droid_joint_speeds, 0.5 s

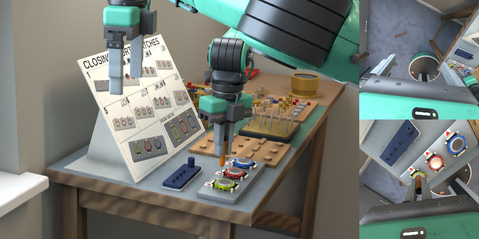R joints 93 31 -95 114 -89 85 -50, 491 -71 95, 0 1 -100, -72 -69 0, 11. L joints 117 37 -100 86 -69 98 -132, 629 217 309, 0 0 -100, 0 -100 0, 110. Torso joints 576. Base. Camera 373 1141 545, 17 -94 -30, -98 -19 4

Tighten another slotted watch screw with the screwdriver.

[-0.01, 0.00, 0.00, 0.00, -0.01, 0.01, -1.98, 1.00, 0.00, 0.00, 0.00, 0.00, 0.00, 0.00, 0.00, 0.00, 0.002, 0.000, 0.000, 0.000]
